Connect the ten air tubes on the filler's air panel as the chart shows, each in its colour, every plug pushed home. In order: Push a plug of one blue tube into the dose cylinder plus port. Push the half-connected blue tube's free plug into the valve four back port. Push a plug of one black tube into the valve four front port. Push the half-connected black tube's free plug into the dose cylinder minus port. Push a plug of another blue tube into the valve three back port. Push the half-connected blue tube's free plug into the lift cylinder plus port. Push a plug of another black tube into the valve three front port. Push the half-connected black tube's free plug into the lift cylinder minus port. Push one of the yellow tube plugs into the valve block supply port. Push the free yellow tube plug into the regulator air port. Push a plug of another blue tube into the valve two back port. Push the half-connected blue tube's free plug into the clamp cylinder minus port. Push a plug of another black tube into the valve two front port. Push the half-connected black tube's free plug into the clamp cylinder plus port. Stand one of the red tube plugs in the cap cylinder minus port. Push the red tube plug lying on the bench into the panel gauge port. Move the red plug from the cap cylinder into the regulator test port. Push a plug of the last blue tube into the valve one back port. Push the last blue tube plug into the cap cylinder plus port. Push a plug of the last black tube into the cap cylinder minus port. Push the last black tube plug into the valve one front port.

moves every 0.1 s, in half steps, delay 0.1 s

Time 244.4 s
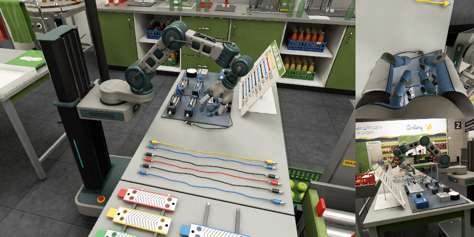C536 R529658480451585521469461586035t500473657i527500658m500527657r473500658e500579494

R453528517511516530500
R460528514512516527500
R466530513511516526500
R470534511509514525500
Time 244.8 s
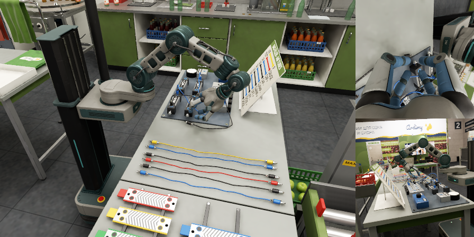C536 R519663483438571535489449585035t500473657i527500658m500527657r473500658e504585492

R474540510506508517500
R477546508503504507500
R486542508
R494534505
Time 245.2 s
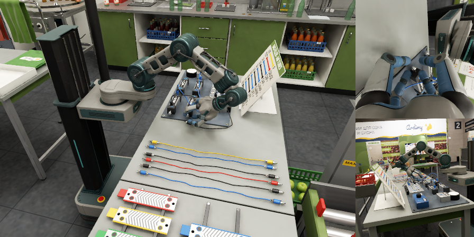C536 R514672485434562541499445583035t500473657i527500658m500527657r473500658e508591491

R497526499
R497518493
R497512488
R496508482
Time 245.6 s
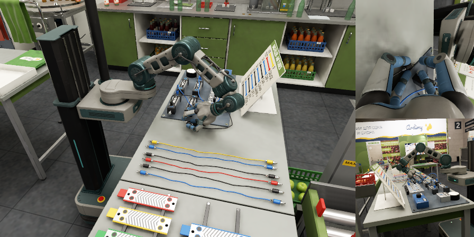C536 R513677485434563541499445583034t500473657i527500658m500527657r474500657e509593490

R495504478
R493502475r497500501
R493502475t500497501
R494502476t500496502r496500501
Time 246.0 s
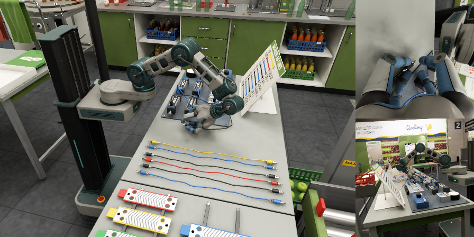C536 R512677481434563541499445583033t500475656i527500658m500527657r475500657e507593485

R497494484
R501480497r495500501
R505464511501498502500t500497501r498500501
R511452519502494504500t500500499r501500500
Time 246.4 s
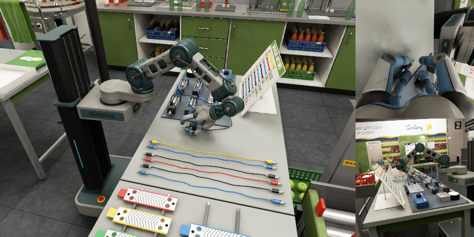C536 R511675478434563541499445583036t500471658i527500658m500527657r471500658e506591484

R519452522502492505500t500501499
R525456526502490505500t500502499
R527466525502492505500
R527476521503494503500
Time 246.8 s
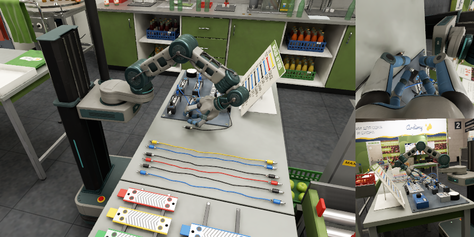C536 R516665484429560537495444583035t500472657i527500658m500527657r472500658e507590488

R520486515
hold
R501498502501500502500
hold
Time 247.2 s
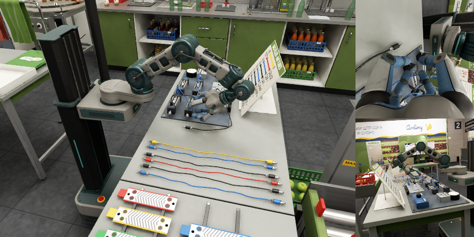C536 R519662486428559536494443582035t500473657i527500658m500527657r473500658e508591489

hold
R489508485500492500500
R477516469500484500500
R470530463501478502500
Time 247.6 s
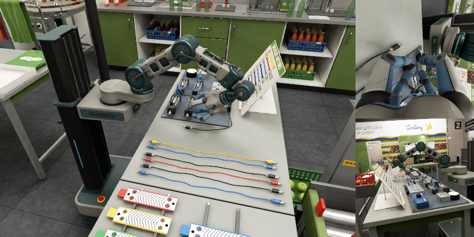C536 R517663484426558533491443581035t500473657i527500658m500527657r473500658e507591486

R472542471501474502500
R477548484501482502500
R488546492
R495538498
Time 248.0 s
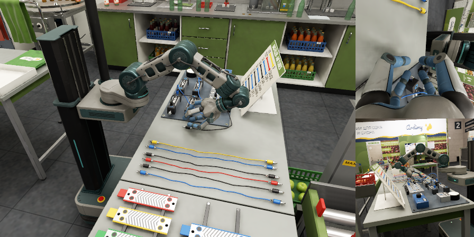C536 R512672478421557522480442579035t500473657i527500658m500527657r473500658e506596480

R497528499t500504500i494500500m500496500r505500500
R499520498
R502514499t500504500i494500500m500496500r505500500
R501512502t500504500i494500499m500495500r505500500
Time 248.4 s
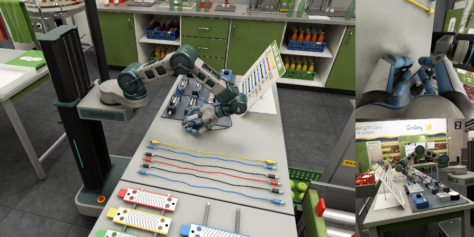C536 R511677478421557522481442579028t500477657i523500658m500524657r478500657e507598479

R501514502t500498501i496500500r499500501
Ri495500500m500495500
Rm500495500r497500501
R500512500t500502499i494500497m500494497r505500498
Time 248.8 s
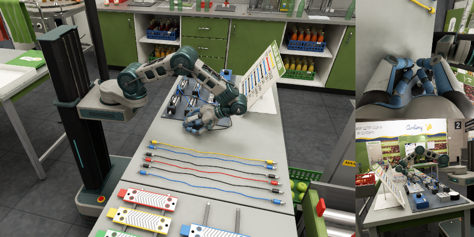C536 R512678478421557522480442579020t500480656i518500658m500519657r481500657e507599479

Rt500507497i488500493m500489493r512500494
R500508500t500510495i484500490m500485490r518500491
R501488502m500488493
R500468500t500509496i491500495
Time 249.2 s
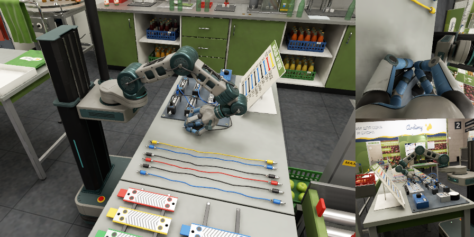C536 R512678478421557522480442579011t500481655i509500653m500511652r482500656e506598479

R498468501t500507497i495500497m500495498r514500494
Rt500504499i501500500m500500501r508500497
R500498500t500503499i502500500m500502501r506500497
Rt500503499i501500500
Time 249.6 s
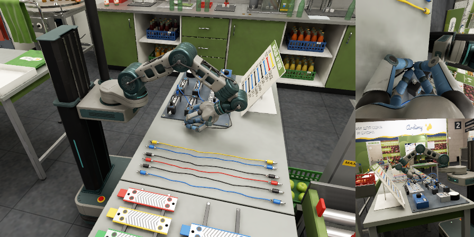C536 R511674478421557522480442579012t500480656i511500653m500512654r481500657e506595479

hold
R500496500499500498500i499500500
R500474496498500490500
R497446493495500478500
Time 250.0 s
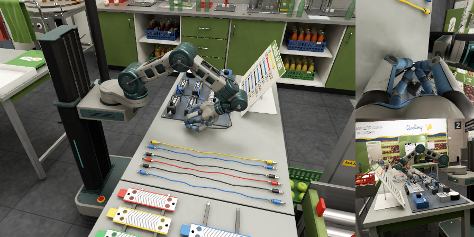C536 R512673478422558522480443579014t500480656i512500654m500513654r481500657e504593480

R495422489489500461500
R494410492485500447500t500504498i498500499m500498499r509500496
R496408506481500438500t500505498i496500498m500496498r511500495
R500414524479500435500t500507497i494500497m500494497r512500494
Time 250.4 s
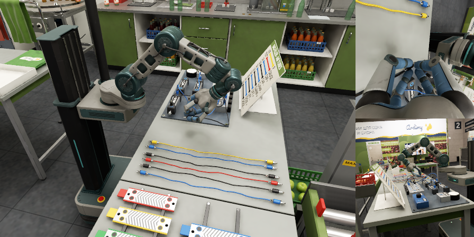C536 R511657476444582516464459584013t500480656i511500654m500513654r481500657e480572482

R505422550481504434500t500508496i493500496m500493496r514500493
R510430570480510437500t500509496i492500496m500492496r516500492
R513438593480518441500t500510496i491500495m500491495r518500491
R515444607480524445500
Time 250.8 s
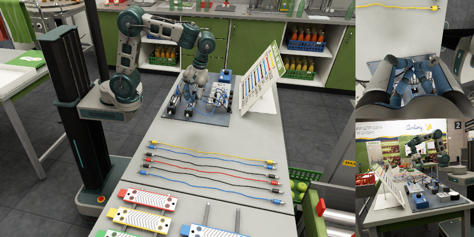C536 R514641488490599502456493589011t500481656i509500653m500511653r482500656e447561491

R519454616481528454500r517500491
R521466620481530463500t500509495
R520478623482530469500
R519486625481532473500
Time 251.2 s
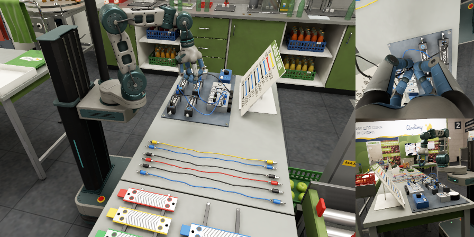C536 R518632513522597487477518596010t500482656i509500653m500511653r482500656e442562493

R519498625481534478500
R520510627481534482500
R519528621482534484500
R515546607483532486500
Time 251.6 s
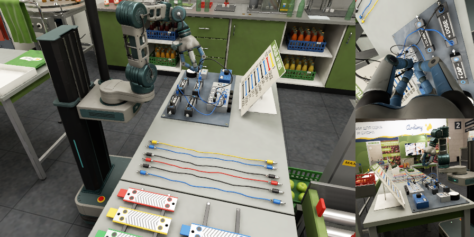C536 R522632539532590469505531595010t500482655i509500653m500511653r482500656e460561518

R512560580484524488500
R507566554486514489500
R502562530492506493500
R499552513
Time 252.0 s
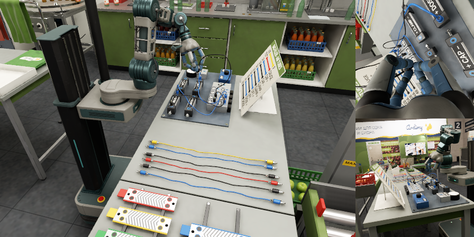C536 R524645554534582454523540588010t500482655i509500653m500511653r482500656e467564540

R499530503
hold
Rt500507497i494500497m500494497r514500493
Rt500503499i500500499m500499500r509500496
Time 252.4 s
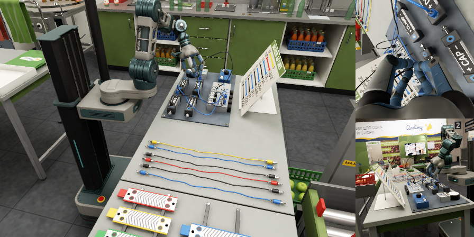C536 R524650555534582453523541588010t500482655i509500653m500511653r482500656e467565541

Rt500502500i502500501m500502501r507500497
hold
Rt500503499
Rm500499500
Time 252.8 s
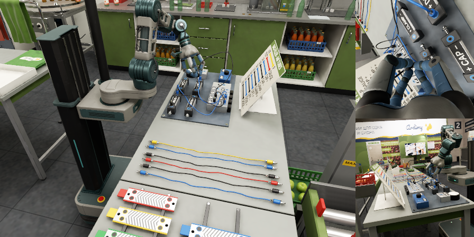C536 R524650555534582454523540589014t500480657i511500654m500513654r481500657e467565541

hold
hold
R496518495t500504498i498500499m500498499r508500496
R492538493r509500496
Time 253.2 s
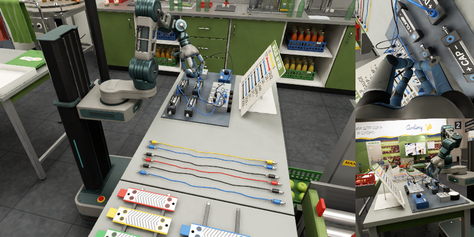C536 R524652555534582454523540589014t500480656i512500654m500513654r481500657e467565541

R492548493t500505498
R497548497t500506497i496500497m500496497r511500494
R497538499t500507496i493500496m500494496r513500493
R500528500501500502500t500509496i491500495m500491495r516500492
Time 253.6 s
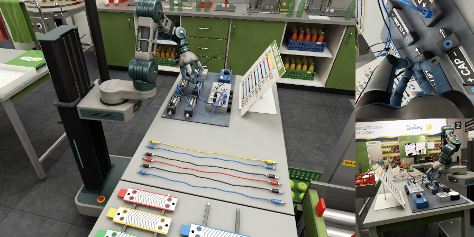C536 R523661554534582453523541588012t500481656i510500653m500511653r482500656e469567543

R500518500t500508497i494500497m500494497r514500493e506508504
R500510500t500504499i499500500m500499500r509500496e504510498
R499506498
R500506500
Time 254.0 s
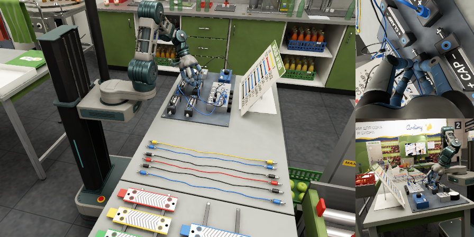C536 R523664554533582454523541588012t500481656i510500653m500512654r481500657e469568543

R500506500t500505498m500498499
R500506500
R499506498
R500506500
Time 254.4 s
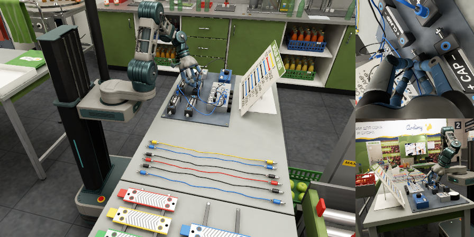C536 R523665554534582454523540588012t500481656i510500654m500512654r482500657e470569543

hold
Rt500507497i496500498m500495498r512500495
Rt500508496i493500496m500493496r514500493
Rt500510495i491500495m500491495r516500492
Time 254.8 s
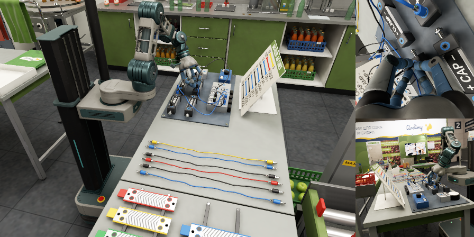C536 R523666554534582454523540588011t500481656i510500653m500511654r482500656e470569544

Rt500511495i490500494m500489494r518500491
Rt500515492i484500490m500483490r524500486
R501504497t500520489i477500484m500477484r531500480
R501508497r531500479
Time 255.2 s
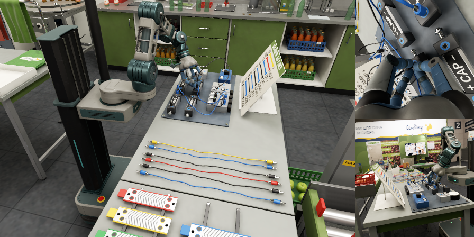C536 R523666554534582454523540589009t500482656i508500653m500510653r483500656e470569544

R499508498t500520489i478500484m500477484
R499508498503500503500
R503504497513500509500
R502500495523500516500t500519489i479500485m500478484r530500480
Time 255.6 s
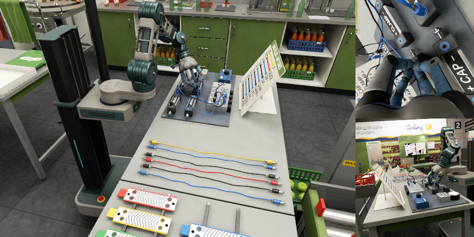C536 R523667554531584457522538590008t500482655i508500652m500510653r484500656e470568541

R504496494526500519500t500512494i489500492m500488492r520500488
R503492497526500519500t500502500i505500502m500503501r504500498
R503490497526500519500t500496502i514500505m500512504r495500501
R504490494525500517500t500496502r494500502
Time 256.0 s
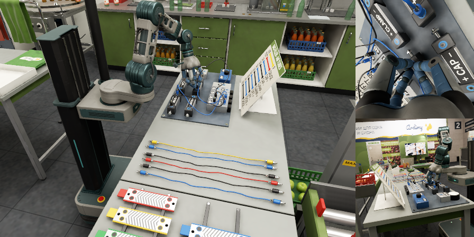C536 R523666554519594473518524595014t500480657i512500654m500513654r482500656e470566529

R504492494t500497501m500509503
Rr496500501
Rt500499500
Rt500501500i496500501m500496501r500500499
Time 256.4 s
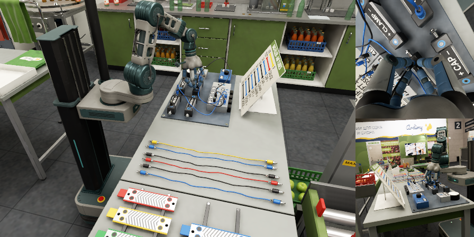C536 R523665554515597479517519597026t500477658i521500657m500522657r477500658e470565525

Rr501500500
Ri495500500
Rt500507497i491500495m500492496r510500496
Rt500516492i480500488m500481488r522500489
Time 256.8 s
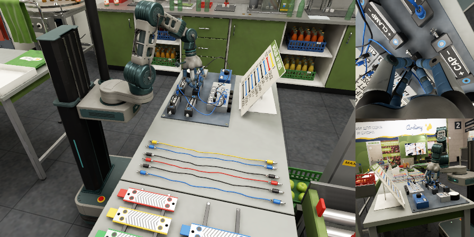C536 R523665554515597479517518597019t500479658i516500657m500517657r478500657e470565525

Rt500519490i476500485m500476485r527500485
R500502500m500481488
R500504500i484500490r525500486
R500508500t500517491i483500489m500482489r526500485
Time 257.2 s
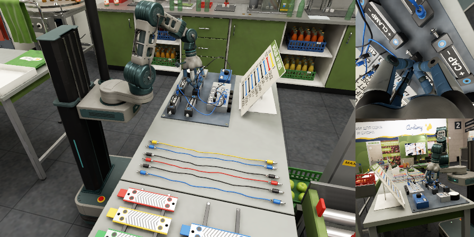C536 R523665553515597479517518597009t500482656i508500653m500510653r481500656e470565525

R500512500t500519489i480500486m500479486r529500482
R500516500t500521488i477500483m500476483r532500479
R499518498
R499520498
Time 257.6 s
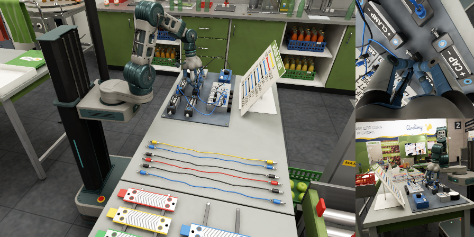C536 R523665553516596479518518597008t500483655i508500652m500510653r482500656e470565525

R499522498
R497522499
R498522501
R498514501
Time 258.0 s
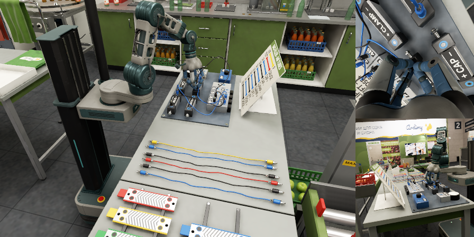C536 R523667553516596479518518597008t500483655i508500652m500510653r482500656e471565526

hold
hold
R498508501t500519490i480500486m500479485r529500482
R498504501t500517492i483500489m500482488r526500485
R498502501t500512494i490500493m500489492r519500489
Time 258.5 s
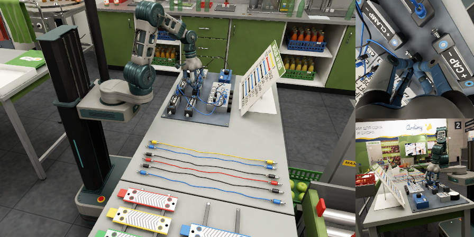C536 R523667553516596479518518597008t500482656i508500653m500510653r482500656e470565525

Rt500502499i504500501m500503500r506500497
R500504500501500502500t500495501i514500504m500513504r496500501
R500504500t500494501i515500504m500513504r495500501
Rt500495502i512500504
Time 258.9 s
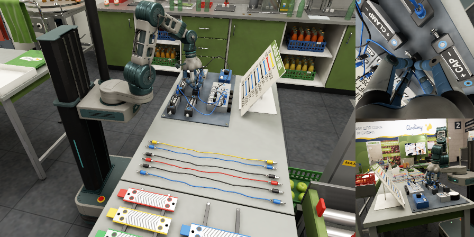C536 R523667553515597479517518597022t500478657i518500656m500519656r478500657e471565525

R499498498t500493501i509500502m500508502r493500501
R499480498t500496500r493500501
R501462497501500502500t500495500i507500501m500507501r491500501
R503440497507500506500t500496500i506500500m500507500r491500500
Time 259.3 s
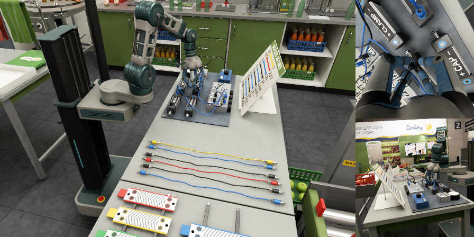C536 R523663553515597479517518597036t500472657i527500658m500527658r471500658e469564524

R506426495513500510500t500495500i506500500m500506500r495500500
R510424489519500513500t500489500i512500500m500512500r491500500
R512430488523500516500t500495500i505500500m500505500r498500500
R514440487520500515500t500492500i508500500m500508500r494500500
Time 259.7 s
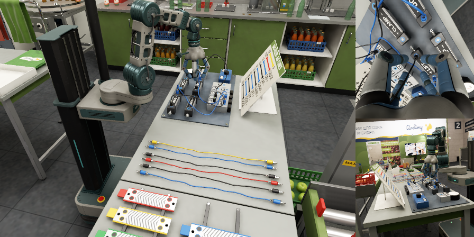C536 R525647552506600492516507598055t500463658i537500658m500537658r462500658e466563515

R514452487516500512500
R509474491510500508500
hold
R500500500
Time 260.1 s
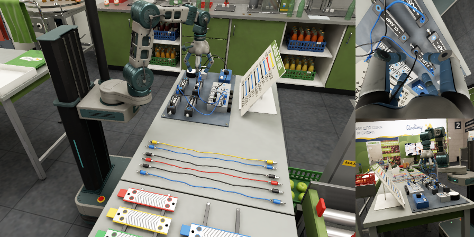C536 R527641550500600500516500599063t500459658i541500658m500541658r459500658e467563512

R500500500
hold
hold
Re504506489
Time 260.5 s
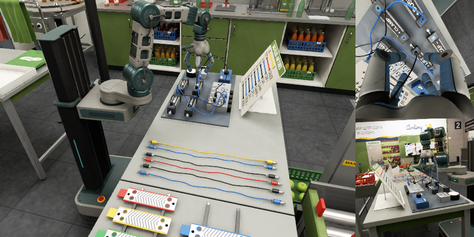C536 R527641550500600500516500599064t500458658i541500658m500541658r459500658e467563512

Re506512484
hold
Re501516488
Re501522488
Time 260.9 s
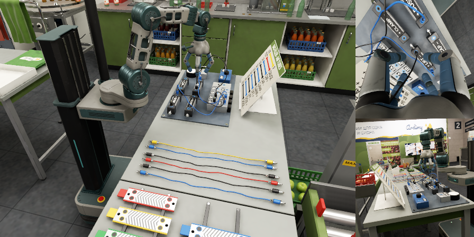C536 R527641550500600499516501599064t500458658i541500658m500541658r459500658e468565509

Re501522493
Re499522492
Re496524495
Rt500502500i499500500m500499500r501500500e497524499
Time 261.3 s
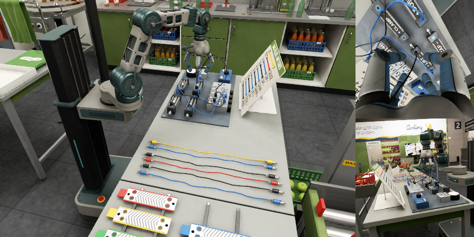C536 R526641550500600500516500599064t500458658i541500658m500541658r459500658e468570509

R499486498
R500462500e494508496
R499434498
R494414496
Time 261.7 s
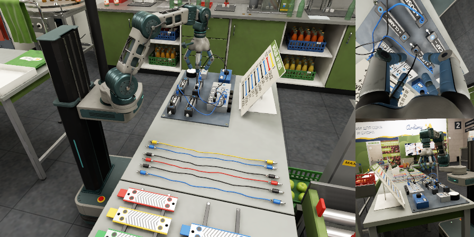C536 R526633550500600500516500599061t500460658i540500658m500540658r460500658e468572508

R489400490499498498500
R479396479497492499500
R465412456497482497500
R451442434494470496500
